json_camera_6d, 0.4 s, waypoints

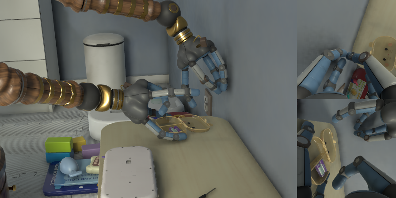R 95 19 1208, 96 9 27, 28 -34 -90, 195, tips 0 -117 177, -26 0 113, 0 109 179, -94 0 179. L 219 -35 1273, 56 83 3, -43 32 -84, 5, tips 0 10 179, 16 5 181, 0 -15 179, -105 0 179. Camera 846, -3 -94 -34
{"right": {"position": [0.095, 0.019, 1.208], "rotation": [-0.008, -0.937, 0.348, 0.280, -0.336, -0.899], "gripper": 0.195, "thumb": [0.000, -0.117, 0.177], "index": [-0.026, 0.000, 0.113], "middle": [0.000, 0.109, 0.179], "ring": [-0.094, 0.000, 0.179]}, "left": {"position": [0.219, -0.035, 1.273], "rotation": [0.705, -0.462, -0.539, -0.431, 0.324, -0.842], "gripper": 0.005, "thumb": [0.000, 0.010, 0.179], "index": [0.016, 0.005, 0.181], "middle": [0.000, -0.015, 0.179], "ring": [-0.105, 0.000, 0.179]}}

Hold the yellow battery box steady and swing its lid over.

{"right": {"position": [0.089, 0.019, 1.208], "rotation": [-0.026, -0.931, 0.364, 0.287, -0.356, -0.889], "gripper": 0.195, "thumb": [0.000, -0.119, 0.176], "index": [-0.026, 0.000, 0.114], "middle": [0.000, 0.109, 0.179], "ring": [-0.090, -0.002, 0.180]}, "left": {"position": [0.214, -0.036, 1.272], "rotation": [0.702, -0.455, -0.549, -0.448, 0.317, -0.836], "gripper": 0.003, "thumb": [0.000, 0.008, 0.177], "index": [0.013, 0.006, 0.179], "middle": [0.000, -0.014, 0.179], "ring": [-0.106, 0.000, 0.179]}}
